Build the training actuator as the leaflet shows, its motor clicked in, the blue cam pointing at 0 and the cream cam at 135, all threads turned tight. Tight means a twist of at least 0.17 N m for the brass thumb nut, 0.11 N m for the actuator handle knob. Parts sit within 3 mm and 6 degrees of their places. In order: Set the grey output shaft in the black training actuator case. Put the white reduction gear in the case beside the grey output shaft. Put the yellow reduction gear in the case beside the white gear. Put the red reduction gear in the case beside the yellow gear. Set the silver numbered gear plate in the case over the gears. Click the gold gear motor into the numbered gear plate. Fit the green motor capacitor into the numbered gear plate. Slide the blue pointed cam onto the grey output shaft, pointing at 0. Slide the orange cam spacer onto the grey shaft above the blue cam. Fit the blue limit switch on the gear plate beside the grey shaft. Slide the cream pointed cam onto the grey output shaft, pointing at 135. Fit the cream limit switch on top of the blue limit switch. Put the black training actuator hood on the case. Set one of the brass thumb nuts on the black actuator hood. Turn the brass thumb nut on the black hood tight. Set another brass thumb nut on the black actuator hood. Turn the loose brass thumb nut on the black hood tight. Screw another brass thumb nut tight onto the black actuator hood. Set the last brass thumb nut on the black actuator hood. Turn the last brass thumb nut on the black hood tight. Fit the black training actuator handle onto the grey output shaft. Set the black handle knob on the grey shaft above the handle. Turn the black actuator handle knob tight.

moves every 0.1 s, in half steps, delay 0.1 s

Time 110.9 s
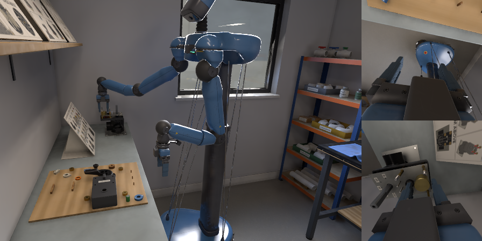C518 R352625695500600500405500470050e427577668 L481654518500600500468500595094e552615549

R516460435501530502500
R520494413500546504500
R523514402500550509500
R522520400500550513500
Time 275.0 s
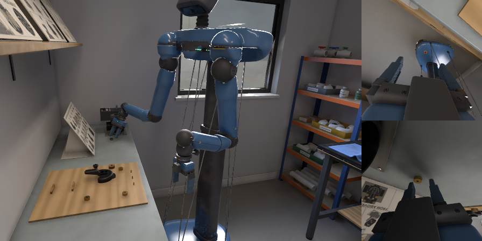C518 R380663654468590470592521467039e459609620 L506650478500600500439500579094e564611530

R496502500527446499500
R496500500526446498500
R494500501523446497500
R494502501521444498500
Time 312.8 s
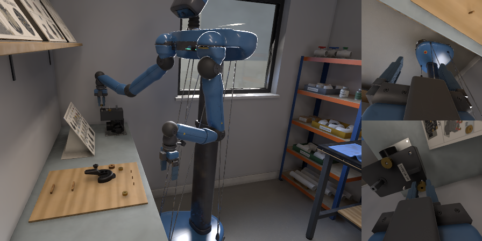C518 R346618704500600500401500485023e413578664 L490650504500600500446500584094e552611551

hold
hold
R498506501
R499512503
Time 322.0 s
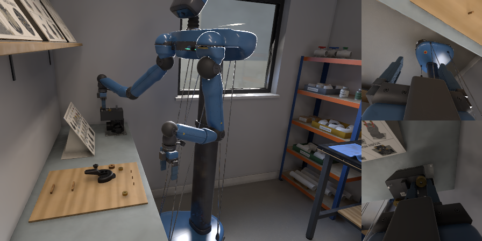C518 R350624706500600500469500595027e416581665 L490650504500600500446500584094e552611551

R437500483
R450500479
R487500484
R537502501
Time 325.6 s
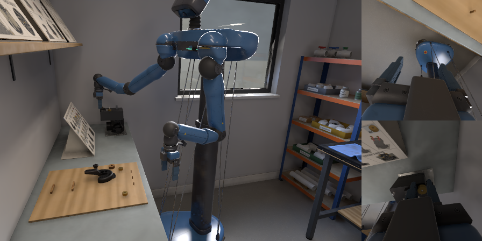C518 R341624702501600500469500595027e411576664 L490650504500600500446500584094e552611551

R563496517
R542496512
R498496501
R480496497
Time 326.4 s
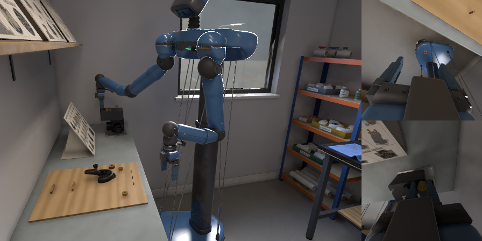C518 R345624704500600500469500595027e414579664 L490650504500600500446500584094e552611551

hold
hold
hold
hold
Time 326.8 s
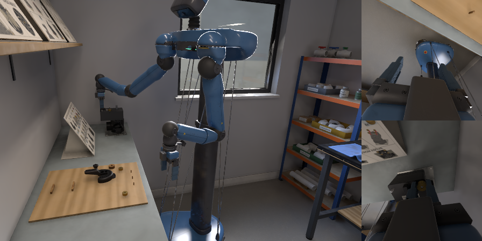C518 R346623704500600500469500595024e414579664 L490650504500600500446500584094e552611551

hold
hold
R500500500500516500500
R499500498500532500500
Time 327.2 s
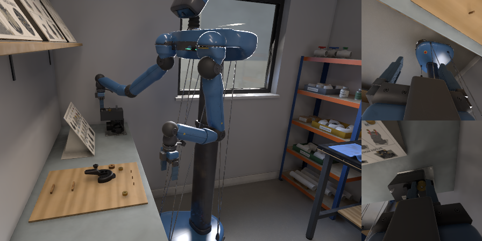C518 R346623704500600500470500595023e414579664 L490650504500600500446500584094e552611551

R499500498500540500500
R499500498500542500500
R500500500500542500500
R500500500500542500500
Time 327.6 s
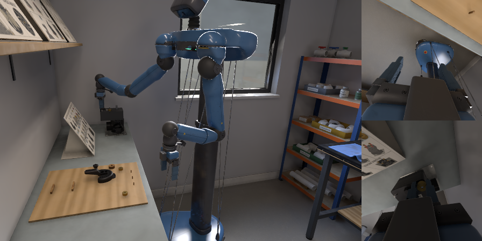C518 R346623704500600500498500600024e414579664 L490650504500600500446500584094e552611551

R502500499500542500500
R502500499500540500500
R500500500500538500500
R500500500500536500500
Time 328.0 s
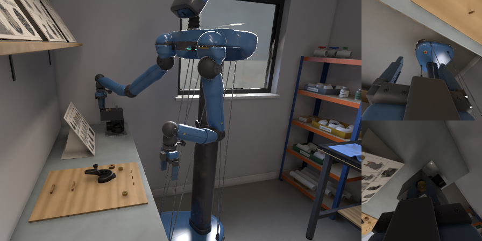C518 R346624704500600500527500596024e414579664 L490650504500600500446500584094e552611551

R500500500500524500500
hold
hold
R500500500500520500500
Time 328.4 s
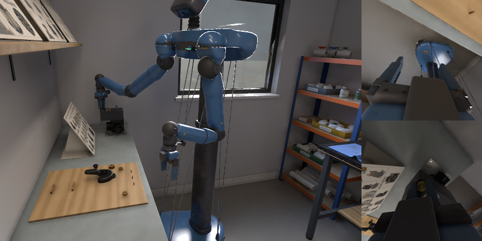C518 R346624704500600500539500592023e414579664 L490650504500600500446500584094e552611551

R500500500500532500510
R500500500500524500500
hold
hold
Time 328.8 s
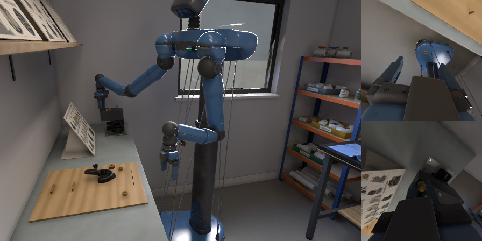C518 R346624704500600500552500585033e413578664 L490650504500600500446500584094e552611551

hold
hold
R500484500
R501464497501498502506
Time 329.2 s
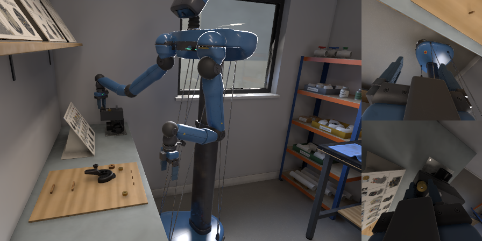C518 R346622704500600500553500585033e413578664 L490650504500600500446500584094e552611551

R503446480508496511500
R505438459514492522500
R514466432511484521500
R520506408508478516500
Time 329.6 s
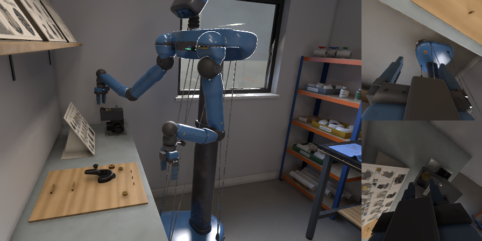C518 R347612696487599507547500588039e419587658 L490650504500600500446500584094e552611551

R524530399506476511500
R524534399503476505500
R524536399503476501500
R524536399502476499500
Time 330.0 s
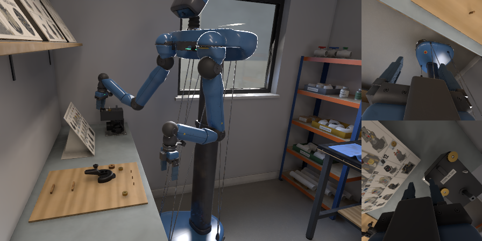C518 R352619673481598508530498595039e430599645 L490650504500600500446500584094e552611551

R527536400499476498500
R527534400498476496500
R526534398497476495500
R527534400498476492500
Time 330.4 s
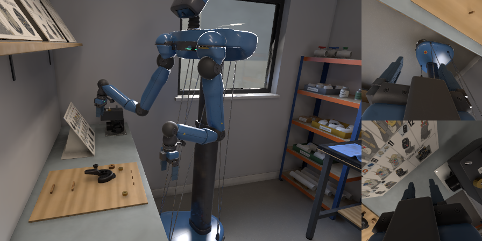C518 R358627651482598504512498599039e438605635 L490650504500600500446500584094e552611551

R527536400498478492500
R528536399498478492500
R528534399497476490500
R527534400499476489500
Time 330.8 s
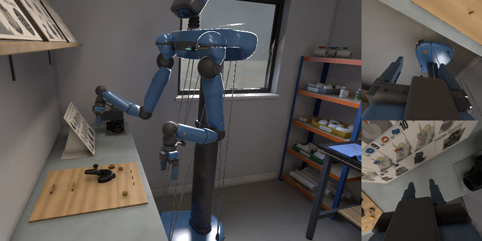C518 R364635628488599500494499600039e444608628 L490650504500600500446500584094e552611551

R529534401501476488500
R529534401501476488500
R528538402501478488500
R525542410501480488500
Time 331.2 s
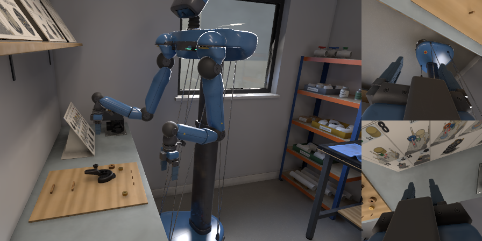C518 R370643606497600500476499597039e446609622 L490650504500600500446500584094e552611551

R515540442499486494500
R505536479
R502524499
hold
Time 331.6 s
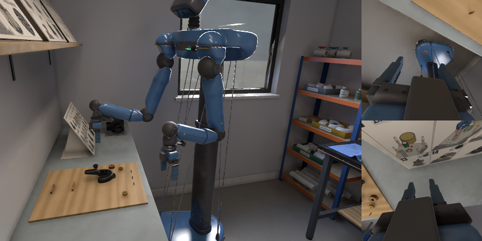C518 R372651598500600500470500595039e447609620 L490650504500600500446500584094e552611551

hold
hold
hold
B500504505
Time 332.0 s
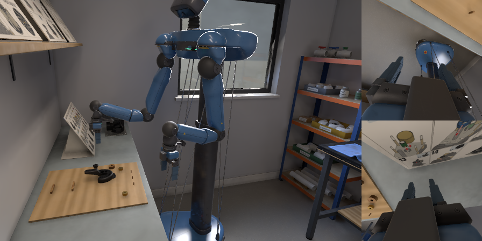C518 R372651598500600500470500595039e447609620 L490650504500600500446500584094e552611551

B499512515
B497522527
B495531538
B494539547
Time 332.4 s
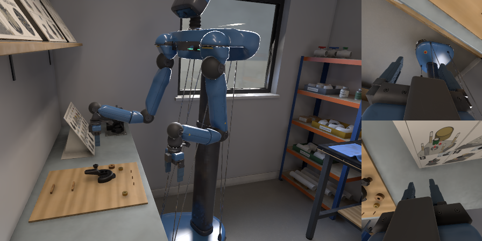C518 R377651581500600499463501593039e451609608 L502650496500600499440501580094e560611547

B494545554
B493549559
B492551563
B491552565
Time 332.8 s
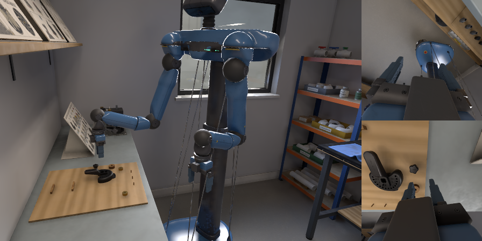C518 R397651539500600500447500585039e465609579 L535650477500600500426500568094e583611539

B492550564
R503498501500500500500 B492547560
R501498502 B493543554
B495538547
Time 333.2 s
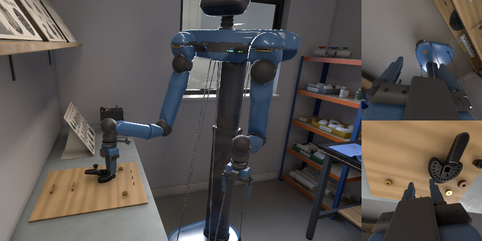C518 R425651501500600500432500573039e483609553 L572650466500600500415500553094e607611536

B496531538
B497522528
B499513516
hold
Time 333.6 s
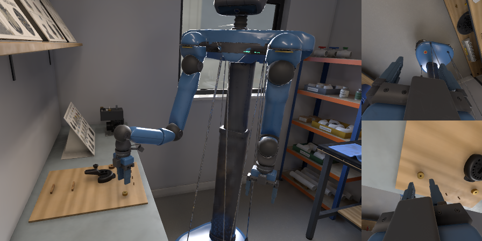C518 R441650484499600500426499567039e494609542 L591650463500600500411500545094e619611535

hold
hold
hold
hold
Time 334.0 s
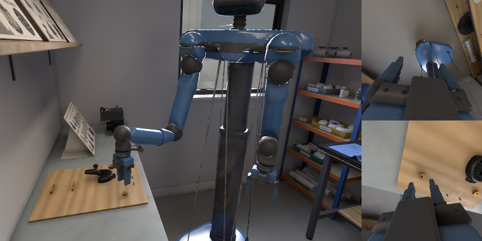C518 R439651485500600500426500567039e494609542 L589650464500600500411501545094e619611535

hold
R505540502 B500500500
R505578504
R502558504
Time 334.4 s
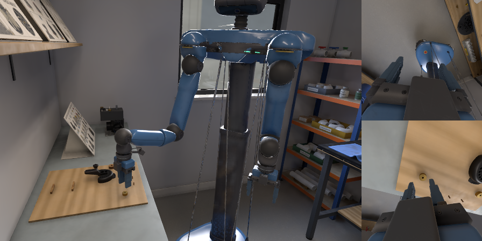C518 R441659485500600500426500567039e495609543 L590650463500600500411500545094e619611535

R498518501
hold
hold
hold
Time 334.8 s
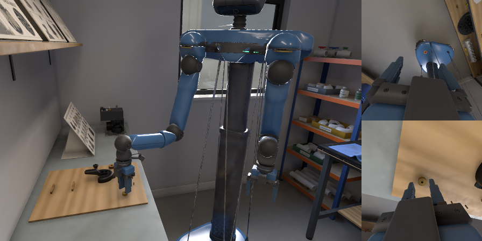C518 R440662485500600500426500567039e495609543 L589650463500600500411500545094e619611535

hold
R498514501
R496526502500498500500
R499530503
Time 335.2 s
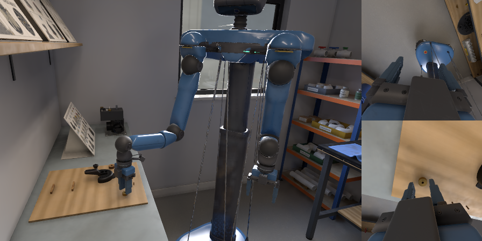C518 R440664485500600500425500567039e495610543 L589650463500600500411500545094e619611535

R500526500
R502514499
R500502500
hold
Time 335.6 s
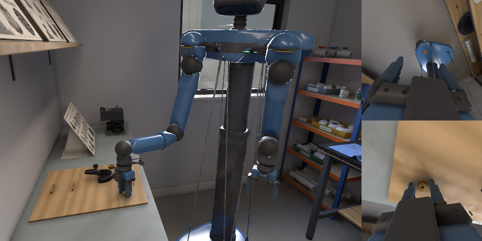C518 R440668485500600500425500566039e495610543 L589650463500600500411500545094e619611535

R501500502500500500461
hold
R500500500
hold
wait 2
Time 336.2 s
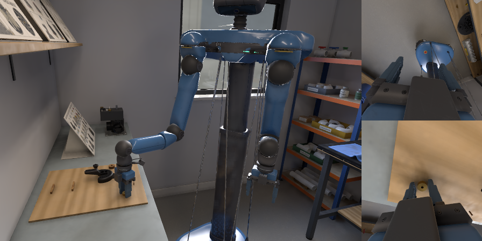C518 R440668486500600500425500566024e495610544 L589650463500600500411500545094e619611535

hold
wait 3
R500492500
R496480502500498500500
R480456513500490500500
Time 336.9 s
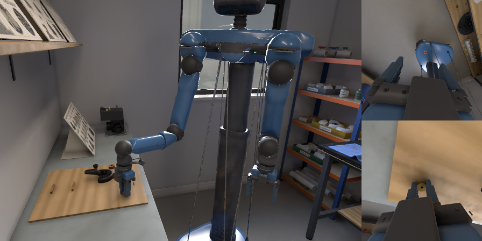C518 R440667486500600500425500566024e495610544 L589650463500600500411500545094e619611535

R460438528500478500500
R443440541500468500500
R431450550500462500500
R428456552502460499500
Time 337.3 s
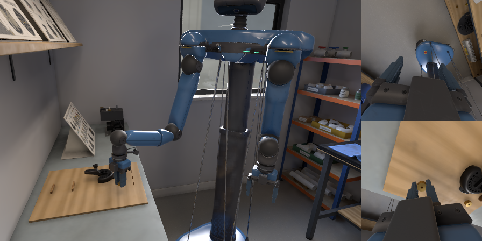C518 R430655493500600499414500551024e490608544 L589650463500600500411500545094e619611535

R427456550502460499500
R427456550501460502500
R427456550501460502500
R428456552500458500500
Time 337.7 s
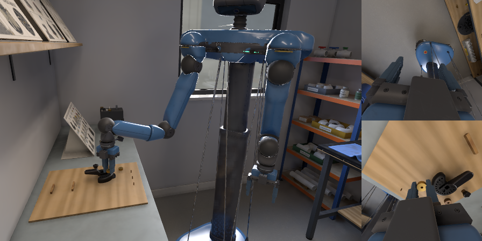C518 R414645504500600500402500522024e479605544 L589650463500600500411500545094e619611535

R426454553500458500500
R426456553501460502500
R427456550501460502500
R427456550499460503500
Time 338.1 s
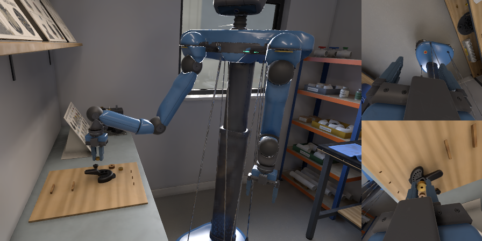C518 R397636515500600500400500491024e467598545 L589650463500600500411500545094e619611535

R427454550500458504500
R428454552501458502500
R428456552502460499500
R428456552502460499500
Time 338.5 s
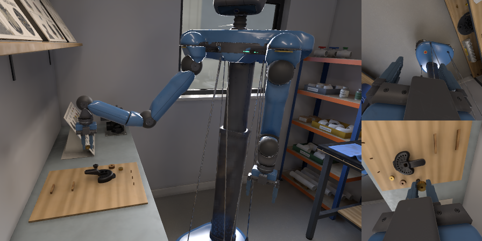C518 R381626527500600499408499460024e453589547 L589650463500600500411500545094e619611535

R428456552500460500500
R428454552500460500500
R434456546501462502500
R460472528501476502500
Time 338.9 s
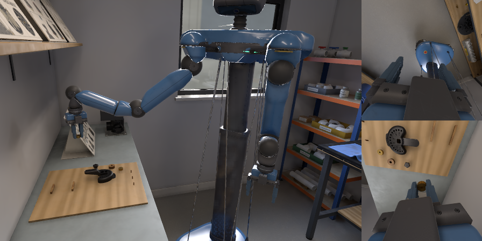C518 R365616538501600500425500434024e440575551 L589650463500600500411500545094e619611535

R487492509
hold
hold
hold
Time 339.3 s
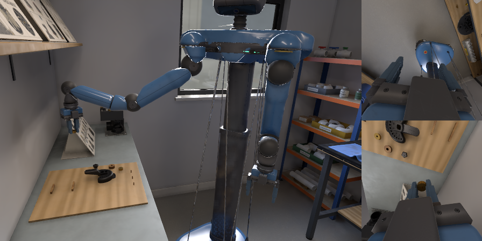C518 R362614541500600500429500429024e439573552 L589650463500600500411500545094e619611535

hold
B500498497
B499493488
B499486475
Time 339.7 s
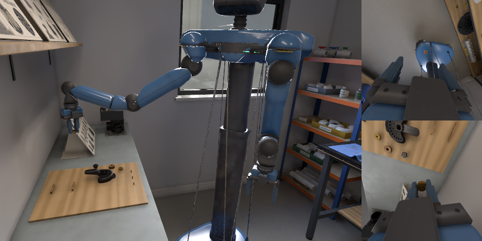C518 R361614542500600500429500430024e438573554 L588650463500600500411500546094e617611535

R497502504 B498478463
B497471452
B496466442
B496463434
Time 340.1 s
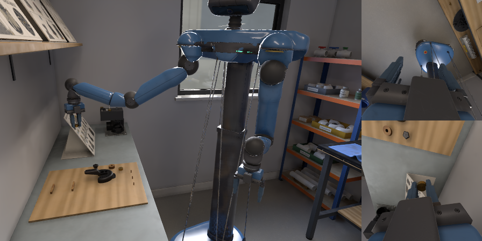C518 R353614574500600501421500439024e429573580 L568650467500600500417500556094e604611536

B495460430
B494458427
B494458426
B494460428
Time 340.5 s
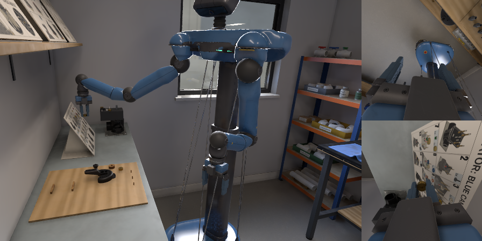C518 R347614633500600500409500458024e423573622 L533650482500600500432500573094e583611540

B495462433
B496465439
B497470447
B497476457
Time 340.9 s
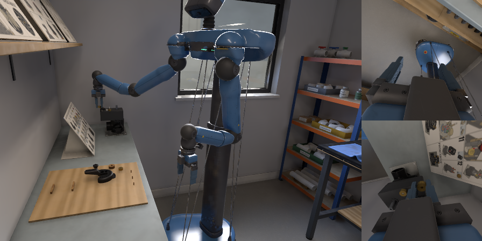C518 R353614687500600500403500477024e425573659 L506650501500600499448501585094e567611547

B498483469
B499490482
hold
hold
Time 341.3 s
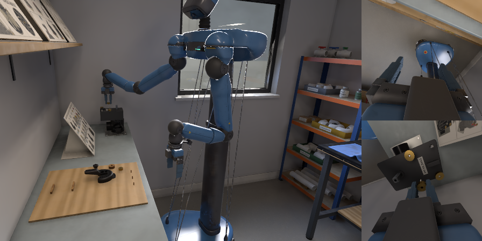C518 R359614708500600499401500485024e428573671 L496650511500600499455501589094e562611550

hold
hold
hold
hold
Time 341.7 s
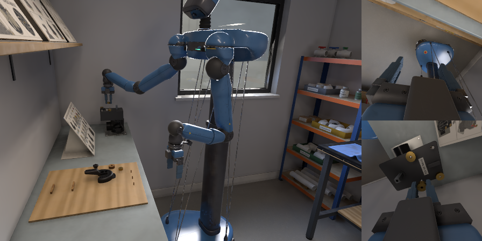C518 R359614706500600500401500485024e428573670 L496650509500600500455500589094e563611550

R501514511 B500500500
R503526514
R503522510
R501512506
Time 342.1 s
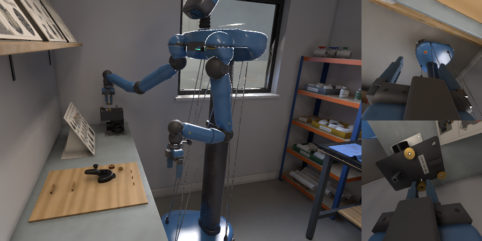C518 R359618709500600500401500485024e428573671 L496650510500600500455500589094e563611550

R500506504
R499502503500502500500
hold
hold
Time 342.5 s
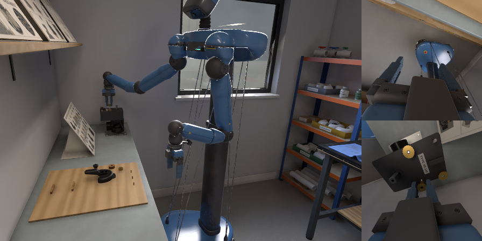C518 R359619709500600500401500486024e428573671 L496650509500600500455500589094e563611550

R502500499
hold
hold
hold
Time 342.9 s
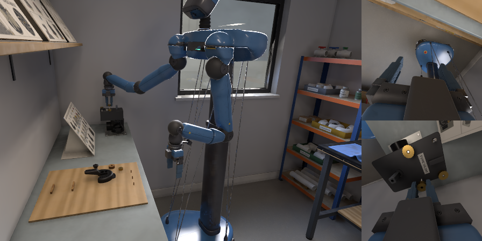C518 R359619709500600500401500486024e428573671 L496650509500600500455500589094e563611550

R502502499
R501504497
R501508497
R501512497
